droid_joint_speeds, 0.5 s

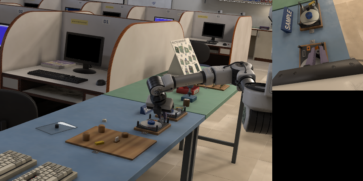R joints 79 104 -98 111 -114 101 123, 658 -335 53, -3 -65 -76, -100 4 0, 14. Torso joints 552. Camera 241 1366 578, 30 -93 -23, -94 -33 8

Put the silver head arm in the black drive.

[-0.01, -0.03, -0.04, 0.00, -0.03, -0.02, 0.02, 0.90, 0.000]
